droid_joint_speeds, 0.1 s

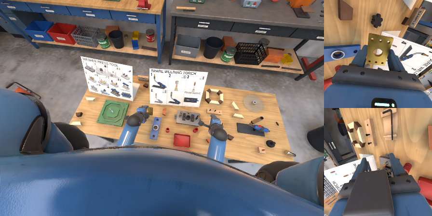R joints 11 -24 116 0 -51 80, 422 -281 137, 63 -12 -76, -77 -3 -63, 65. L joints -6 -25 116 0 -51 -80, 422 180 138, 64 -7 -76, 77 9 64, 58. Torso joints 838. Base. Camera 91 11 923, 43 7 -90, 17 -99 0

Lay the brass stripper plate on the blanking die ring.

[0.00, 0.00, 0.00, 0.00, 0.00, 0.00, 0.31, 0.00, 0.00, 0.00, 0.00, 0.00, 0.00, 0.49, 0.000, 0.001, -0.235, 0.01]
